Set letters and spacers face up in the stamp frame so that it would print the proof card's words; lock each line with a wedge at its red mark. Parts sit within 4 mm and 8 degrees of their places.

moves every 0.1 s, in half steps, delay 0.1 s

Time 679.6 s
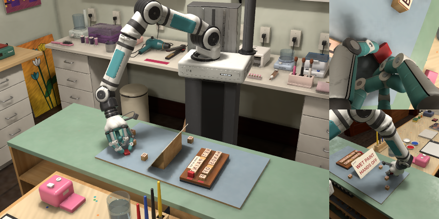C528 R447722591530581449417496445020t500473648i486504618m509511647r493510647l520507591e479590657

Rt500509497r502495498
Rt500509497
R504496502t500509497
R509486507502498502500r502494497
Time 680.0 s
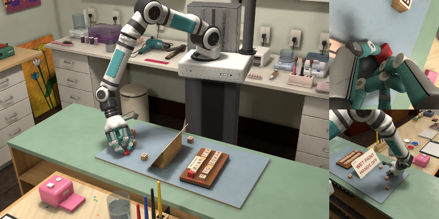C528 R447722592530581449417496445018t500477647i486504618m509512647r493512648l520507591e479590657

R520472516504494502500t500507497
R547462535509484507500
R573458554517476510500
R592456564523468514500
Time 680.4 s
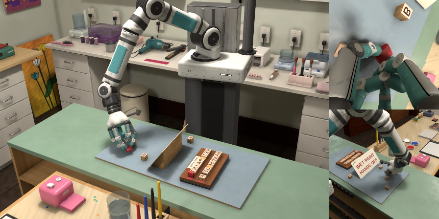C528 R452718595531583454420496440018t500479647i486504618m509511647r493514649l520507591e482583658

R600458569524462519500
R601460571526456523500
R603460571527452527500
R608458563527448531500
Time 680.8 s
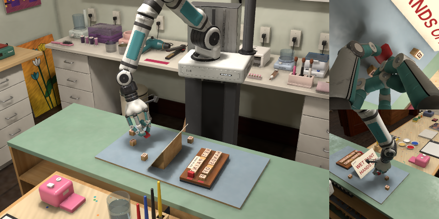C528 R472710610528593476439498421018t500479647i486504618m509511647r493514649l520507591e498567661

R614458550525442535500
R613458532520438538500
R611458515516436538500
R603460498512434537500
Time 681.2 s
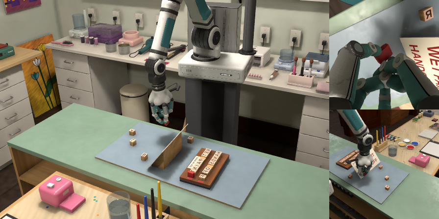C528 R494701621507600500475502403018t500479647i486504618m509511647r493514649l520507591e521553666

R596464484506434535500
R591466473501434534500
R586468461496434536500
R584468448492434535500
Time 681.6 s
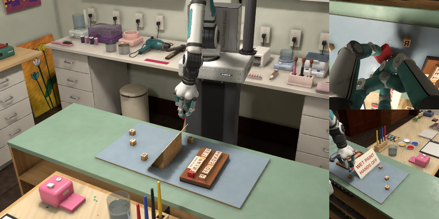C528 R515693618479598502522507403018t500479647i486504618m509511647r493514649l520507591e539548673

R585472434486432535500
R586478426480432534500
R580496428477438530500
R571512435475446524500
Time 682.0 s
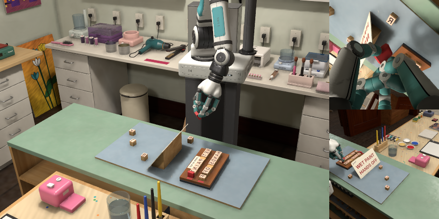C528 R532687604458588477564511424018t500479647i486504618m509511647r493514649l520507591e549547674

R560528444476454518500
R547546457478464514500
R536562465481470512500
R529572473481472510500
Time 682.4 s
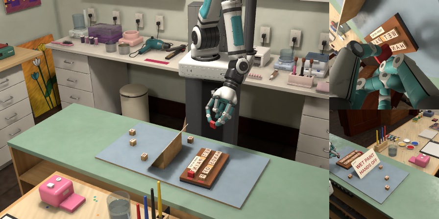C528 R546693591458575449584512447018t500479647i486504618m509511647r493514649l520507591e558553662

R518584482481474508500
R509594489481478506500
R502586496483484504500
R500568502488490503500
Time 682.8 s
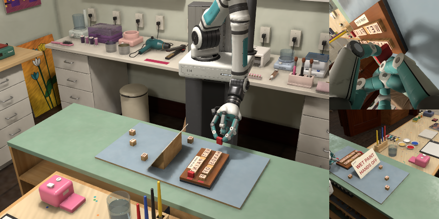C528 R552712585465564431592511464018t500479647i486504618m509511647r493514649l520507591e570573638

R496538504494494501500
R496514504
hold
hold
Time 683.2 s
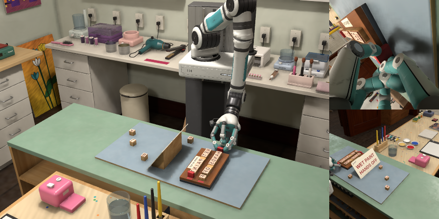C528 R552719585467560427594511467018t500479647i486504618m509511647r493514649l520507591e572580633

hold
hold
R496498502
R494498503
hold
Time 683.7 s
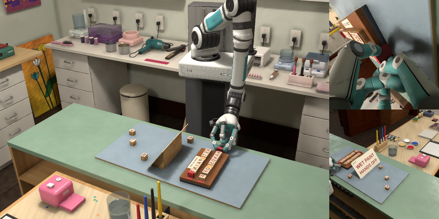C528 R552719585467560427594511467018t500479647i486504618m509511647r493514649l520507591e571580633

R498498502
hold
hold
R498500502498496500500
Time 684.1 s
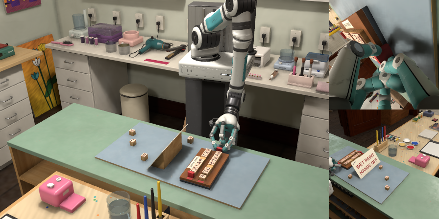C528 R551719585467560428594511467018t500479647i486504618m509511647r493514649l520507591e571580633

R496504504498490502500
R494506503500488502500
R494504501500488502500
hold
